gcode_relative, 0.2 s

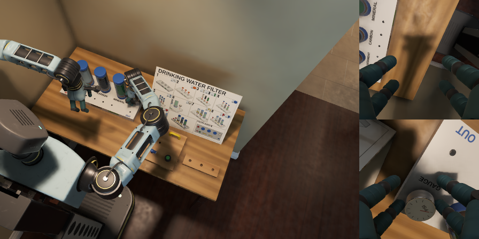R 552 -91 62, 1 0 -100, -54 84 -1, 44, tips 19 -31 131, 19 30 131, -19 29 131, -19 -28 131. L 341 32 311, 0 -1 -100, -94 -33 0, 56, tips 19 36 130, 19 -36 131, -19 -36 131, -19 36 131. Base. Camera -35 -456 1322, 41 9 -91, 36 -93 8

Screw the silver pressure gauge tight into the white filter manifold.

T1 G91 G1 X3.6 Y-3.4 Z0.4 A0.0 B0.0 C16.6 S48.4
T1 M100 (middle) 0.0 2.0 -0.5
T1 M100 (ring) 0.0 -1.6 -0.1
T2 G91 G1 X0.4 Y0.3 Z-0.1 A0.0 B0.0 C0.0 S56.0
